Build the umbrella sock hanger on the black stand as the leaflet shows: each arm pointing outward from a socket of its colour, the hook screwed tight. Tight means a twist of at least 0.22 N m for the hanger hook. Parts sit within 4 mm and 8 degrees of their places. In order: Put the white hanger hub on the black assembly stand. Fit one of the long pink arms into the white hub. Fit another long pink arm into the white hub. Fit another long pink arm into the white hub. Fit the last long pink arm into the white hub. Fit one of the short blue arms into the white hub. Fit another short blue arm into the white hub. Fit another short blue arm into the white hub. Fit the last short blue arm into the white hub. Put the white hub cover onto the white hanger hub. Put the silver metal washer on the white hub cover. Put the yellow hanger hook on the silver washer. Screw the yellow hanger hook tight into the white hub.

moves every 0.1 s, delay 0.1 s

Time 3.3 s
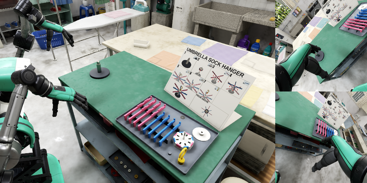C537 R434630391500600500587500548096t515488623i521606624m504606625r487607622l472604602e398637316 L404601476500600500413499451096t515512623i521394624m504394625r487393622l472396602e337607512

hold
R499497500 L499497499
R498492499e495491498 L498491499e499494499
R497485498500500499500e491482496 L496484498500500499500e498486499
R496478498e488474494 L495478498e496479499
R497475499501500499500e488469495 L496475498501500499500e498477498
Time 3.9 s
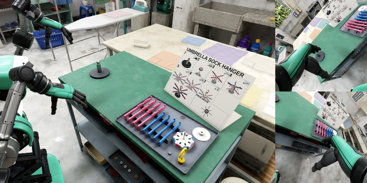C537 R433625391501600500587499548096t515488623i521606624m504606625r487607622l472604602e395630315 L403595475500600500413500451096t515512623i521394624m504394625r487393622l472396602e336602511

R499471500e486464496 L498471499e499475495
R500472500e487464496 L500472500e499476495
R500476500e489468496 L500476501e499478497
R500478500e490470496 L500478501e498479498
R500478500e490470496 L500478500e498479498
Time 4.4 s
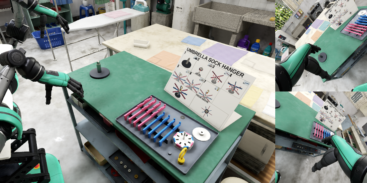C537 R432611391501600501588499548096t515488623i521606624m504606625r487607622l472604602e388613313 L402582475501600500413501451096t515512623i521394624m504394625r487393622l472396602e335590508

R500479500e491470496 L501479500e499480498
R500479500e491470496 L500479500e499480498
R500478500e491470497 L500479500e499480498
R500477500e491469498 L501478500e498479497
R500478501e491469498 L501478501e499480497
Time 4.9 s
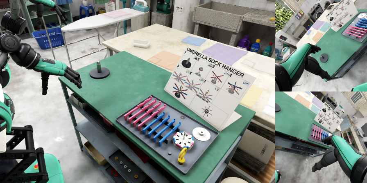C537 R432600391501600501587499548096t515488623i521606624m504606625r487607622l472604602e384597312 L402570475501600500413501451096t515512623i521394624m504394625r487393622l472396602e335579507

R501479501e491470498 L501479500e499480497
R501480500500500500500e492471498 L501480501e499481497
R501481500e493472498 L501481501e499482498
R500480501e493471499 L501481501e499481497
R501480501500500500500e493471499 L501481501e499481497
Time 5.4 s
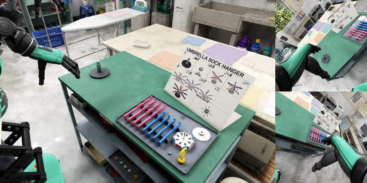C537 R433590391501600500588499548096t515488623i521606624m504606625r487607622l472604602e380582311 L403560475501600500413501451096t515512623i521394624m504394625r487393622l472396602e334569505

R501480501e493471499 L501481501499500501500e500481496
R501483501e494473499 L502483501e499482498
R501488501500500501500e496477498 L502488501e499485500
R502495500e498486499 L502495501
L502499501
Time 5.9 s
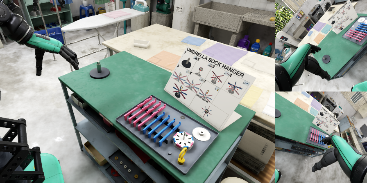C537 R433583391500600500587500548096t515488623i521606624m504606625r487607622l472604602e377569310 L403553475500600500413500452096t515512623i521394624m504394625r487393622l472396602e334562505

hold
hold
hold
hold
B500499501
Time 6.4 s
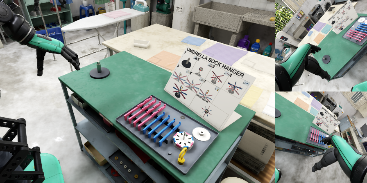C537 R434583391499600500587500548096t515488623i521606624m504606625r487607622l472604602e377570310 L404554476500600500413500451096t515512623i521394624m504394625r487393622l472396602e334562505

B504495506
B510486514
B517476524
L506501498 B524467534
B530460543
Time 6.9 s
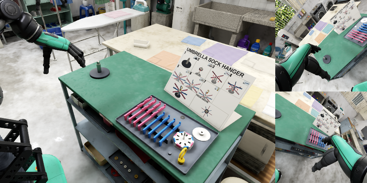C537 R443583395500600500584500554096t515488623i521606624m504606625r487607622l472604602e393570310 L408553477500600499416500446096t515512623i521394624m504394625r487393622l472396602e337562502

B535453550
B539449555
B542446558
B544444560
B543444560
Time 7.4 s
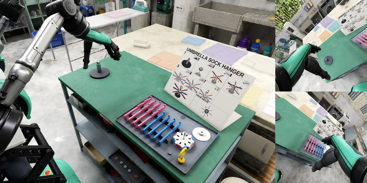C537 R475583409500600500572500569096t515488623i521606624m504606625r487607622l472604602e440570316 L424553483500600500428500431096t515512623i521394624m504394625r487393622l472396602e349562494

B542446558
B538450554
B535455548
B529462541
R496498501 B522469532
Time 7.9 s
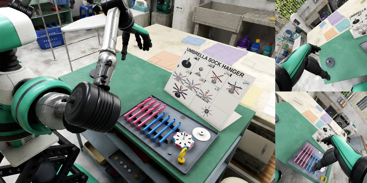C537 R501583428499600500559501581096t515488623i521606624m504606625r487607622l472604602e484570331 L439554492500600500441499419096t515512623i521394624m504394625r487393622l472396602e362562489

B515478523
B508488512
hold
hold
hold
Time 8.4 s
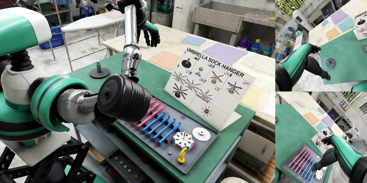C537 R506583433500600500555500583096t515488623i521606624m504606625r487607622l472604602e493570335 L440553494500600500445500417096t515512623i521394624m504394625r487393622l472396602e365562488

hold
hold
hold
Rr500498500
Ri501500500m501500500r500475500l501490505
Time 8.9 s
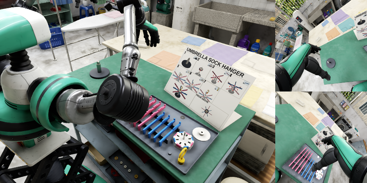C537 R506583433499600500555500583096t515488623i521606624m504606625r487606622l472604602e493570335 L441554494500600499445500417096t515512623i521394624m504394625r487393622l472396602e365562488

Ri502500500m502500500r501445484l504460505
Rr502440459l507438484
Ri502500500r503461446l506447457
Rr502486464l503474456
Rr501498487l500497472
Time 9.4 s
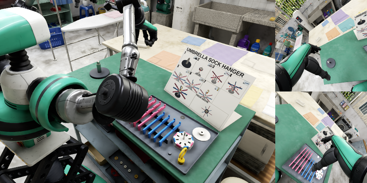C537 R506583433500600500555500583096t515488623i524605624m506606625r490540570l479538566e493570335 L441553494500600500445500417096t515512623i521394624m504394625r487393622l472396602e365562488

Rr500500498l500500493
Rr500501496l500501496
R499500501501500501500
R496501504503501504500r500500498l501500498
R491501507505502508500r500500499l501500499
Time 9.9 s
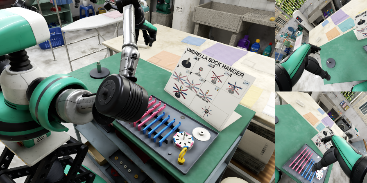C537 R505583434497600502556500583096t515488623i524605624m506606625r490540567l478539560e493570335 L441553494500600500445500417096t515512623i521394624m504394625r487393622l472396602e365562488

R487501511507503512500e500501499
R482501514510504517500e499501498
R478499517512506522500e500502498
R475497520513508527500e502504498
R473493522515509532500e502505498
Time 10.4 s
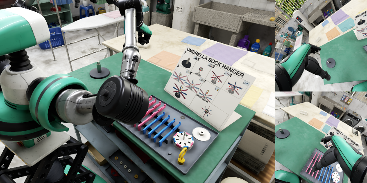C537 R494583442467592520562505578096t515488623i524605624m506606625r490540566l479539560e494571334 L441553494500600500445500417096t515512623i521394624m504394625r487393622l472396602e365562488

R472488523515511537500e503507498
R472481523515513543500e503508498
R475475523514515549500e503508497
R481469522514517555500e503509497
R490464520512518561500e504509497
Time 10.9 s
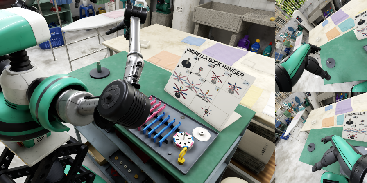C537 R480571455423538551563538567096t515488623i524605624m506606625r490540566l479539560e495574333 L441553494500600500445500417096t515512623i521394624m504394625r487393622l472396602e365562488

R501461518510518567500e504510497
R514461516507518572500e504510498
R529467514505518576500e504511498
R542475511503518579500
R553488508502518582500
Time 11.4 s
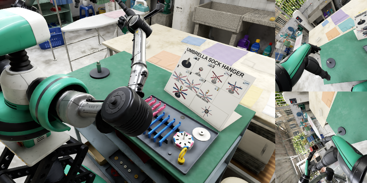C537 R490550464460445573502580561096t515488623i524605624m506606625r490540566l479539560e496578332 L441553494500600499445500417096t515512623i521394624m504394625r487393622l472396602e365562488

R561503504502518585500
R566515499503518586500
R567520490506520585500
R565523480510523583500
R557530471512525581500e496505492
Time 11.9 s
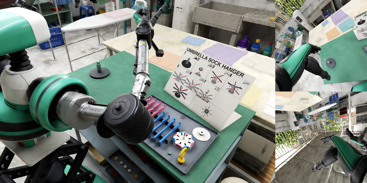C537 R527557461570466563439518577096t515488623i524605624m506606625r490540566l479539560e497582330 L441553494500600499445500417096t515512623i521394624m504394625r487393622l472396602e365562488

R546540466513526579500e495503492
R533547463513528575500e495502492
R521548460513531570500e494501492
R516539451511534561500
R517521438508538550500
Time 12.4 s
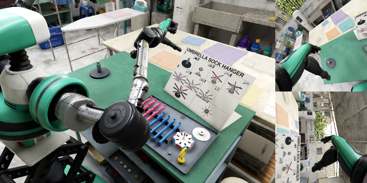C537 R545584437570569521518455587096t515488623i524605624m506606625r490540566l479539560e494583326 L441554494500600499445500417096t515512623i521394624m504394625r487393622l472396602e365562488

R516502427505540540500
R508493423504539534500
R497491428504534530500e472481486
R489496445502524527500e477485490
R485503469499509523500e486490496
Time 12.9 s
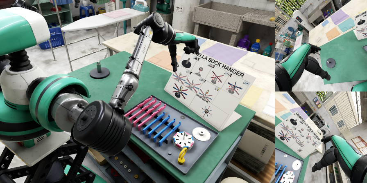C537 R545584405530595499577476558096t515488623i524605624m506606625r490540566l479539560e482576318 L441553494500600500445500417096t515512623i521394624m504394625r487393622l472396602e365562488

R485510491497496519500e497495501
R487511503497488514500e502498503
R489509507499486511500e504499503
R491508507501487509500e504501502
R492505506501489507500e503500502
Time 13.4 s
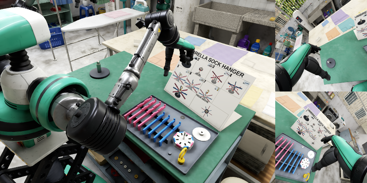C537 R537589405506600499571497571096t515488623i524605624m506606625r490540566l479539560e482575319 L441553494500600500445500417096t515512623i521394624m504394625r487393622l472396602e365562488

R494503504501492505500e502501501
R496501503501495504500e502501501
R498500502e501501500
R499500501500499501500
R499500500
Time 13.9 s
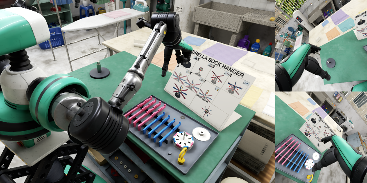C537 R535590406500600500565500576096t515488623i524605624m506606625r490540566l479539560e482575319 L441553494500600500445500417096t515512623i521394624m504394625r487393622l472396602e365562488

hold
hold
R504509496 L491504504e488501504
R508520492 L481509510e474502508
R513535487 L468515517e457505511
R517545484 L459520521e445506510
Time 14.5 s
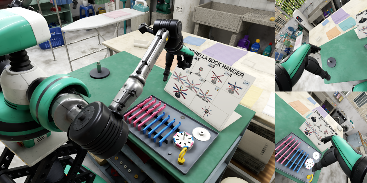C537 R538598403500600500565500576096t515488623i524605624m506606625r490540566l479539560e481578317 L434557497500600500445500417096t515512623i521394624m504394625r487393622l472396602e355563490

R521555481 L451525525e434508505
R523558479 L448526527e433512501
R523561478500500499500 L446528528e440523502
R522559479 L447527528e448530502
R519558482 L447528529e453534500
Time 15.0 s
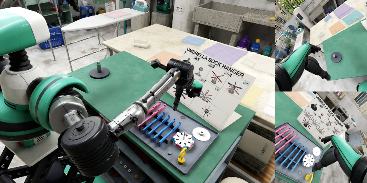C537 R549628393500600500564500577096t515488623i524605624m506606625r490540566l479539560e478584312 L408570510501600500445500417096t515512623i521394624m504394625r487393622l472396602e324572492

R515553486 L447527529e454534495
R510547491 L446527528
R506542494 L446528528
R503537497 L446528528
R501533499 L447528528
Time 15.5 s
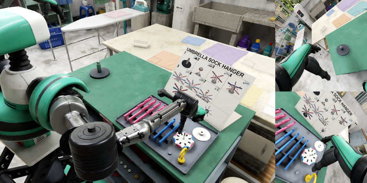C537 R554651389500600500564500577096t515488623i524605624m506606625r490540566l479539560e480586312 L380585525501600500445500417096t515512623i521394624m504394625r487393622l472396602e303590486

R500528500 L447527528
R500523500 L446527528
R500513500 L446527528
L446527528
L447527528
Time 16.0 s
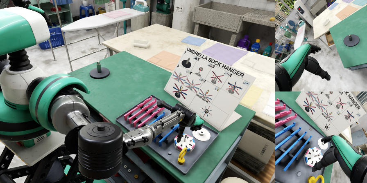C537 R554661389500600500564500577096t515488623i524605624m506606625r490540566l479539560e482587314 L353599539500600499445500417096t515512623i521394624m504394625r487393622l472396602e289603475

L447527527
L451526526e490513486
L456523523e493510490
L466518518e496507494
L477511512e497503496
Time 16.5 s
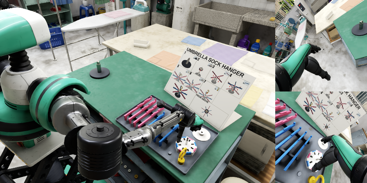C537 R554661389501600500564500577096t515488623i524605624m506606625r490540566l479539560e482587313 L329611551501600499445500417096t515512623i521394624m504394625r487393622l472396602e285608468

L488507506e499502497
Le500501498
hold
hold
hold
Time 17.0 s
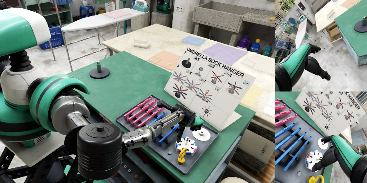C537 R554661389501600500564500577096t515488623i524605624m506606625r490540566l479539560e482588313 L326613552500600500445500417096t515512623i521394624m504394625r487393622l472396602e285609467

hold
hold
L500499500
hold
L500499500
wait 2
R502500493500501500500
R503499485
R504499481501502500500
R503499484
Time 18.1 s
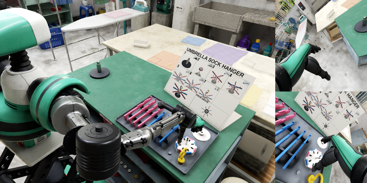C537 R555661385501600500565500576096t515488623i524605624m506606625r490540566l479539560e480587312 L326612552500600500445500417096t515512623i521394624m504394625r487393622l472396602e285609467

R502499490500501501500
hold
hold
hold
hold
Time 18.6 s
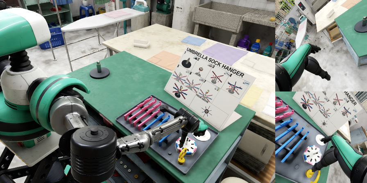C537 R556660382500600500566500575096t515488623i524605624m506606625r490540566l479539560e479588312 L326612552500600500445500417096t515512623i521394624m504394625r487393622l472396602e285609467

R500507500
R500515500
R500522500
R500525500
R500523500
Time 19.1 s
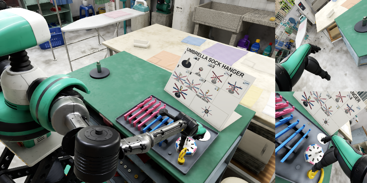C537 R556668382499600500566500575096t515488623i524605624m506606625r490540566l479539560e481589313 L326612552500600500445500417096t515512623i521394624m504394625r487393622l472396602e285609467

R500519500500500499500
R500515500
R500513500
R500508500
hold
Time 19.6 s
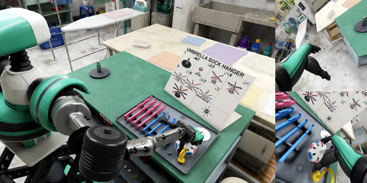C537 R556676382500600500566500575096t515488623i524605624m506606625r490540566l479539560e484590314 L326612552500600500445500417096t515512623i521394624m504394625r487393622l472396602e285609467

hold
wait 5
R500499500t500505501i500492501m500495500
hold
Rt500504501i500493501m500495500
Rt500507500i500495500m500495500
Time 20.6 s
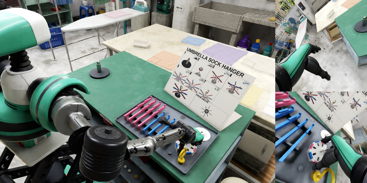C537 R556676382500600500566500575092t515493624i524597625m506601625r490540566l479539560e484590314 L326612552500600500445500417096t515512623i521394624m504394625r487393622l472396602e285609467

Ri500495500m500495500
Rm500495500
Rt500499500i500502500m500495500
Rm500495500
Rt500504501i500499500m501500500
Rt500520501i499490501m500493500r500500498l500500499
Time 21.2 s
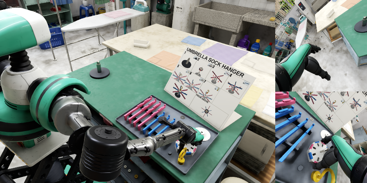C537 R556676382500600500566500575085t515496624i524596625m506595625r490540566l479539560e484590314 L326612552500600500445500417096t515512623i521394624m504394625r487393622l472396602e285609467

Rt501536499i499482501m500485499r500500497l500500497
Rt502546495i498477500m500478498
R500494500t502543495m500478497r500500497l501500497
R500484500i499477500m500478497r500500497l501501497
R500471500
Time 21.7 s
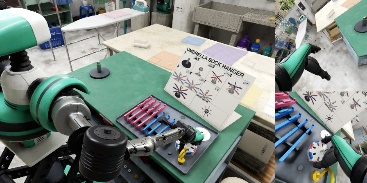C537 R556673382500600500566500575080t515500625i524595625m506595625r490540562l479539556e483590313 L326612552500600500445500417096t515512623i521394624m504394625r487393622l472396602e285609467

R500460500r500500497l500500498
R498453503t503543495r500500497l500500498
R495451507
R487457517r500501497l500501498
R477466531500499501500
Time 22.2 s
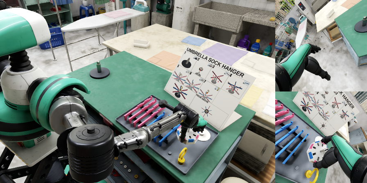C537 R554651385501600500566499575080t515500625i524594625m507595625r491540558l479540552e477585311 L326612552500600500445500417096t515512623i521394624m504394625r487393622l472396602e285609467

R468478544500498501500
R464488551r499501499l500501499
R461494554500499500500
R461496554500498500500
R461496554r500502499l500501500
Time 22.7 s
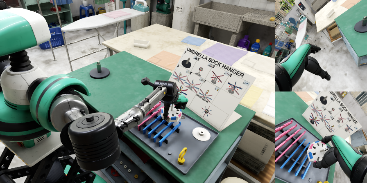C537 R536645410501600500564500577080t515500625i524594625m507595625r490542556l478541551e482581316 L326612552500600500445500417096t515512623i521394624m504394625r487393622l472396602e285609467

R461496554e534517520
R461495554501499500500e540529525
R461495554501498500500
R461496553
R463496552e544573559
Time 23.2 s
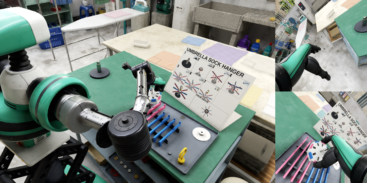C537 R515643437500600500562500578080t515500625i524594625m507595625r490543556l478542551e503598332 L326612552500600500445500417096t515512623i521394624m504394625r487393622l472396602e284608467

R463495552500499500500e534574572
R461494554500498500500e523561583
R460495554500498500500e511545584
R460496555500498500500e502530583
R460495555500498500500
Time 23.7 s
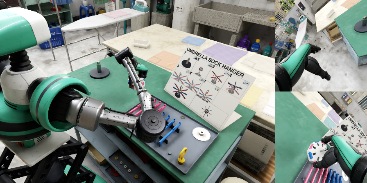C537 R496641464500600500561500579080t515500625i524594625m507595625r490543556l478542551e512626371 L326612552500600500445500417096t515512623i521394624m504394625r487393622l472396602e285609467

R460496554500498500500t504542495m499477498
R460496554
R460495554501498500500
R460495554501498500500
R460495554501498500500
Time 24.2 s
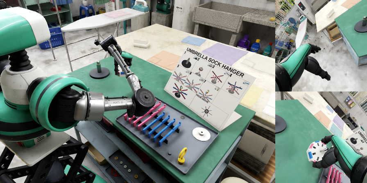C537 R473639494500600499559501581080t517500625i524594625m506594626r490543556l478542551e502628406 L326612552500600500445500417096t515512623i521394624m504394625r487393622l472396602e284608467

R461495554e469486551
R461496554501498500500e466483547
R461496554t501543495m499478497e466475542
R461498553501498500500e462474539
R466504549e461482532
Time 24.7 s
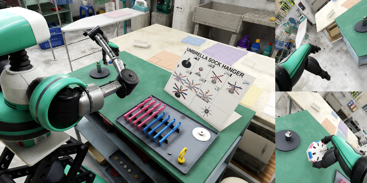C537 R455637518501600499557500582080t517500625i524594625m506594626r490543556l478542551e484618430 L326612552500600500445500417096t515512623i521394624m504394625r487393622l472396602e284608467

R472517539e466495523
R482526526502499501500
R492527513t500542495
R499520504
R501511500
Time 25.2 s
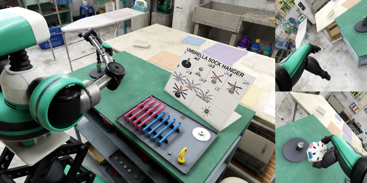C537 R446647530500600500556500583080t516500625i524594625m506594626r490543556l478542551e473619436 L326613552500600500445500417096t515512623i521394624m504394625r487393622l472396602e284609467

hold
R500499500500500500500
R500499500
hold
hold
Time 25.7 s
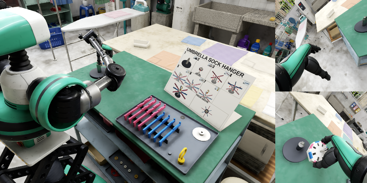C537 R446648530500600500556500583080t516500625i524594625m506594626r490543556l478542551e473619436 L326613552500600500445500417096t515512623i521394624m504394625r487393622l472396602e284608467

R495499504e496493503 L500499499
R489498509500499499500e491485507
R482497515e483478511
R478498519500498499500t500542495m500478497e477477512
R476498521501498499500e471476513
R477498520e469479511
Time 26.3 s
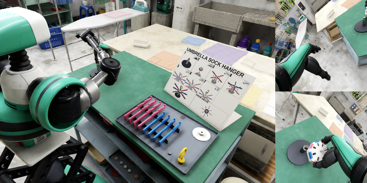C537 R439648537501600500554499584080t515500625i524594625m506595626r490543556l478542551e464610441 L326612552500600500445500417096t515512623i521394624m504394625r487393622l472396602e284608467

R483500515501499499500e474486508
R489504510e481494505
R495503505e491498501
Re498499500
hold
